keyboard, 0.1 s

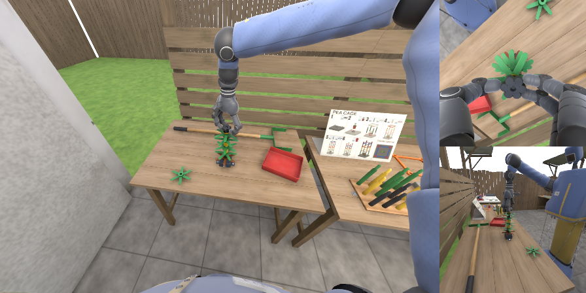R 33 433 580, 1 100 -1, -67 1 74, 36, tips 0 -32 160, 15 27 160, -15 27 160. Base. Head 1 43. Camera 689, 0 69 73, 100 0 0

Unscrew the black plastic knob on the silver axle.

> a1 r1 q9 z2 thumb 0 4 0 index 0 1 0 middle 0 2 0
